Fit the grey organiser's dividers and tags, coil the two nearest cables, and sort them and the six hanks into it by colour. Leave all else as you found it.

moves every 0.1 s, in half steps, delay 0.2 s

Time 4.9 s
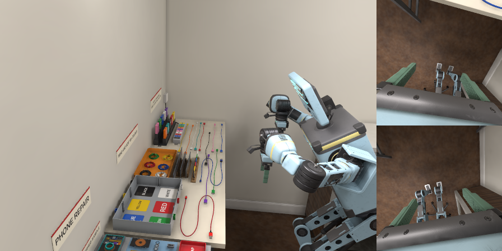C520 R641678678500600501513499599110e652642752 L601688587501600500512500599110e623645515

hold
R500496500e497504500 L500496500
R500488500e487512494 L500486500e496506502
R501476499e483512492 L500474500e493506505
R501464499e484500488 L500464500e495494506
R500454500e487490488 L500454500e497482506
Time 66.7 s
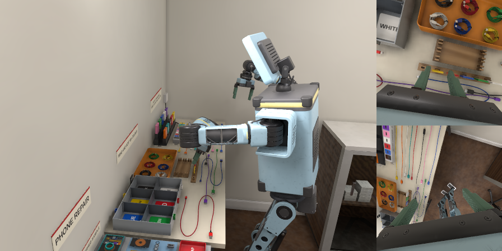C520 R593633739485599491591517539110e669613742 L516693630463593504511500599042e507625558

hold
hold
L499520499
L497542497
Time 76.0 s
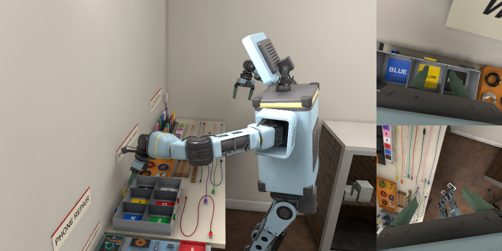C520 R593633739486599491591517539110e669613742 L445687570463593505512499599051e515619511

L576506580e487498526
L576506580e485498535
L575506575e484502539
L576508577500500500497e483506546
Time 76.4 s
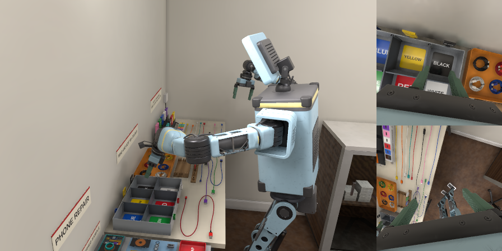C520 R593633739486599491591517539110e669613742 L462688587463593505511499599048e512619517

L578510578500500500497e482508553
L576506580e483508560
L576506577e484508566
L576506577
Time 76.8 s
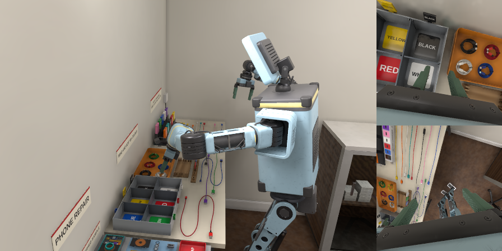C520 R593632739486599491591517539110e669613742 L479689603463593505511499599045e509621528

L578508578
L576506580
L578506578
L576506577500500500497
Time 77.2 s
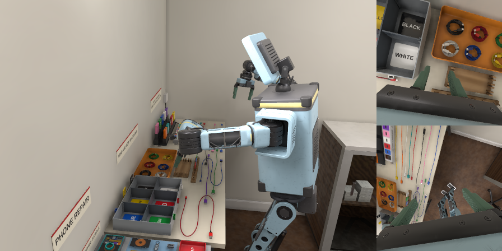C520 R593632739486599491591517539110e669613742 L495691620463593504511499599045e506623545

L576506580
L575506578
L557504557
L527502524
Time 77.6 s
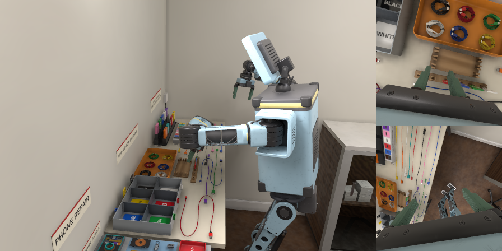C520 R593633739486599491591517539110e669613742 L512692637463593504511500599042e508627565

L504502504
hold
hold
L500510500
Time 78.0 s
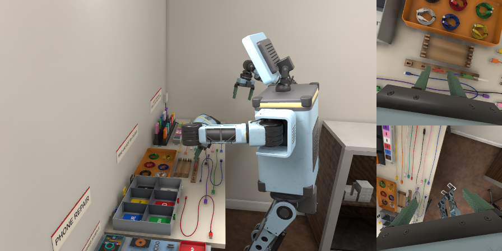C520 R593632739485599491591517539110e669613742 L517693642463593504511500599042e509627569

L499526499
L499536499
L499536499
L499532499499502501500
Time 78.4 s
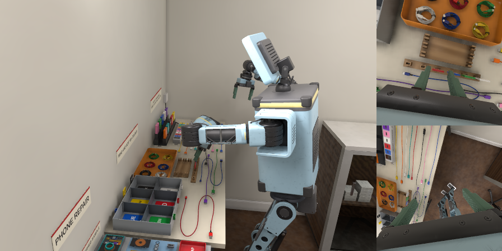C520 R593633739485599491591517539110e669613742 L517696642464593504511500599042e510630569

L499530499
L500528500500500500500
L500530500
L500522500
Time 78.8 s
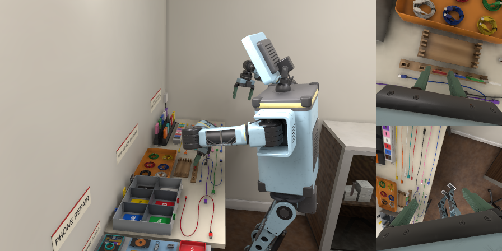C520 R593633739485599491591517539110e669613742 L517703642463593504512500599042e510633570

hold
hold
L500500500500500500480
hold
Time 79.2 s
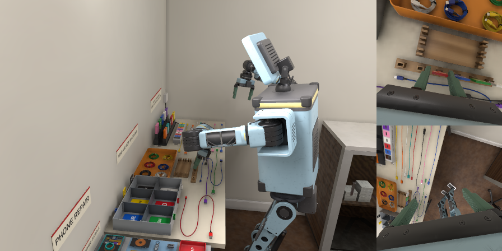C520 R593633739485599491591517539110e669613742 L517707642463593504511500599042e511635570

hold
hold
L500500500500500500490
L500500500500500500490
L499500501500500500490
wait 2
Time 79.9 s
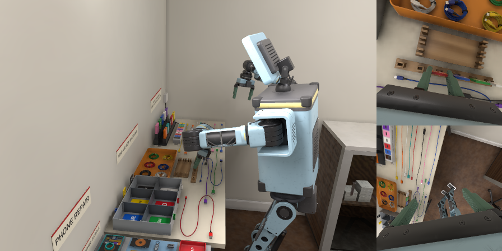C520 R593633739486599491591517539110e669613742 L517707642463593504511500599035e511635570

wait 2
L500482500
L500462500
L500438500
L500424494
L493418478
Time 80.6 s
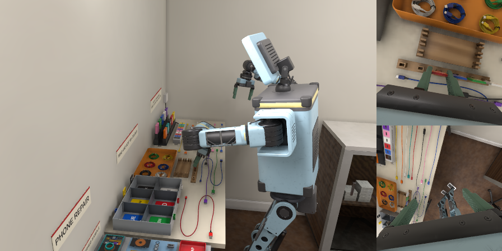C520 R593632739485599491591517539110e669613742 L517701642463593504511500599035e510631570

L489426455
L482452427
L477480404
L475496394
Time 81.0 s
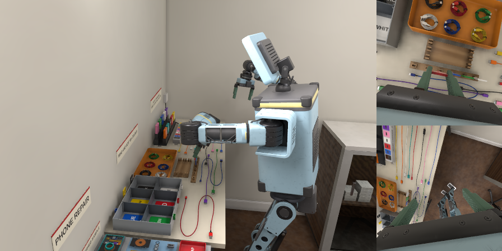C520 R593633739485599491591517539110e669613742 L515685635463593505511500599035e507622559

L473500392
L473500392
L473500392499500499500
L473500392
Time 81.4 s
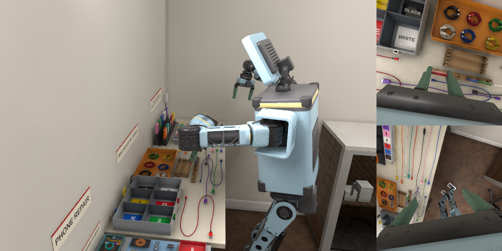C520 R592633739485599491591517539110e669613742 L509683613463593505511500599035e507620534

L473500392
L474500391e555488385
L474500391e565486389
L475500394
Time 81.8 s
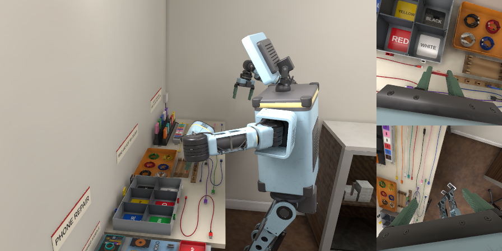C520 R592633739485598491591517539110e669613742 L504683589464593504512500599035e517619508

L475504394
L475508397
L478514405
L484530429
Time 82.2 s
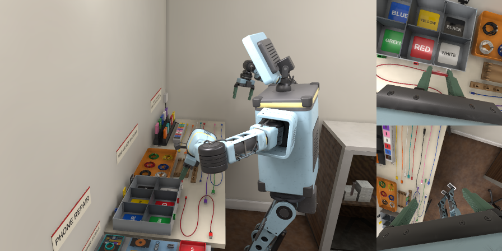C520 R593633739485599491591517539110e669613742 L498684566464593504512500599035e533617488

L489542455
L493532481
L497512494
hold
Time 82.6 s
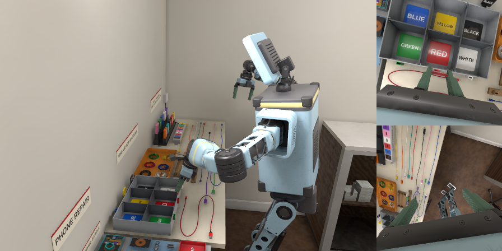C520 R593633739485599491591517539110e669613742 L495690553464593504511500599035e541618481

hold
hold
hold
L501504501501500499500
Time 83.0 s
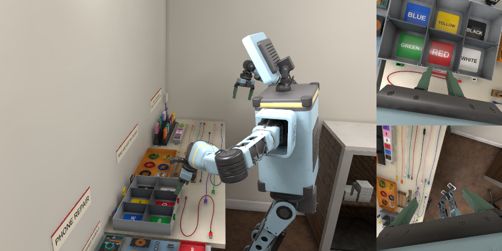C520 R593632739485599491591517539110e669613742 L495691553464593504511500599035e541618481

L501508501
L503512500501500499500
L504512501501500499500
L501510501
L500510500
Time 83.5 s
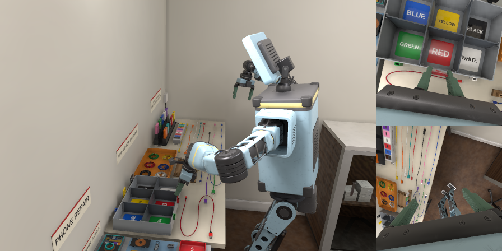C520 R593633739485599491591517539110e669613742 L495693553465593505511499599035e541618482

L500510500
L500510500
L500510500
L500512500
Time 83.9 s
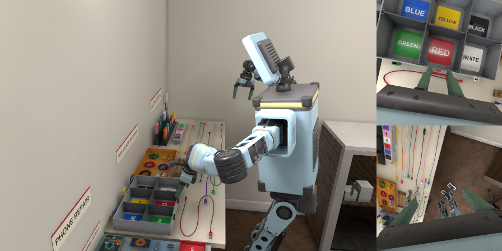C520 R593633739485599491591517539110e669613742 L496695553465593505511499599035e540619482

L500512500
L499510501
L499510501
L500510500
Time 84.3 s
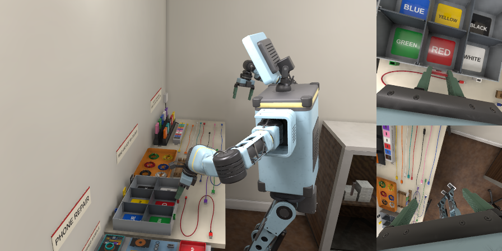C520 R593633739485599491591517539110e669613742 L496697553465593505511499599035e540619483

L500512500
L499512501
L500500500
hold
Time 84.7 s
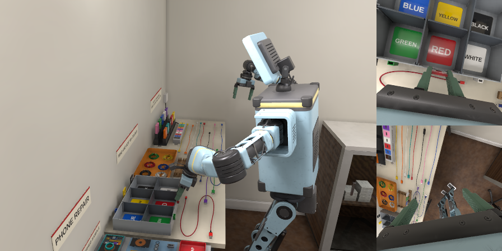C520 R593632739485599491591517539110e669613742 L496698553464593505511499599035e539620483

hold
hold
hold
hold
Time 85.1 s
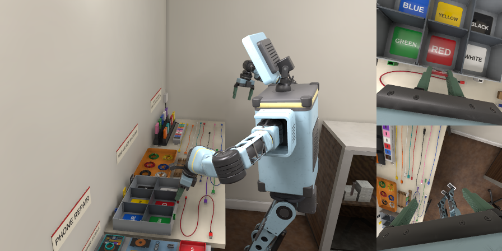C520 R592633739486599491591517539110e669613742 L496698553465593505511499599035e539620483

hold
hold
L499500501500500500516
hold
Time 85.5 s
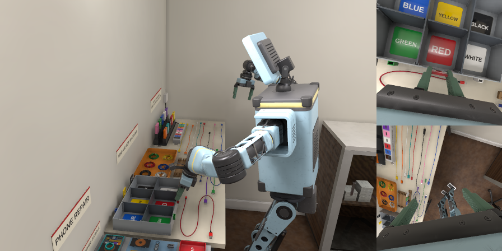C520 R593632739485599491591517539110e669613742 L496698553465593505511499599035e539620483

hold
hold
hold
hold
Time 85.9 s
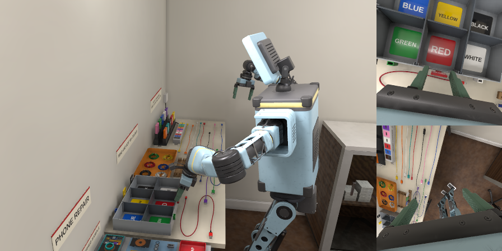C520 R593633739485599491591517539110e669613742 L495698553465593505511499599051e539620483

hold
L507466501
L515434508
L518440540
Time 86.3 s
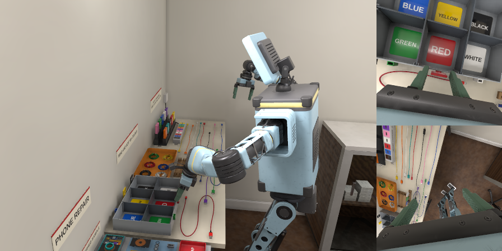C520 R593633739486599491591517539110e669613742 L496698553465594505511499599051e540619482

L519468574500500500497
L521490599
L521502605
L521506608e417510598
